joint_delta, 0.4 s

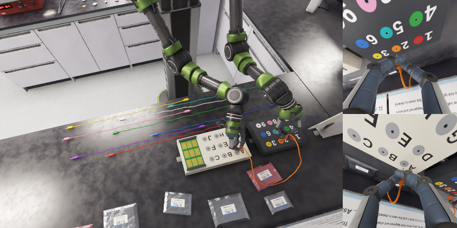R joints -30 33 69 131 70 95, 738 44 105, 49 15 -86, -58 79 -19, 0, tips 0 -6 145, 12 -2 144, -12 14 147. L joints 0 22 87 143 63 75, 738 280 107, 51 -4 -86, 42 89 21, 0, tips 0 9 145, 12 2 142, -12 -12 146. Torso joints 653. Base. Camera 972 -269 920, -51 7 -86, 24 97 -6

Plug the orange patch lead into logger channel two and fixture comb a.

R498502494494501498500t500511495i500494497m500482491 L495500495488500501500t500491496i500503500m500520490 B500500500
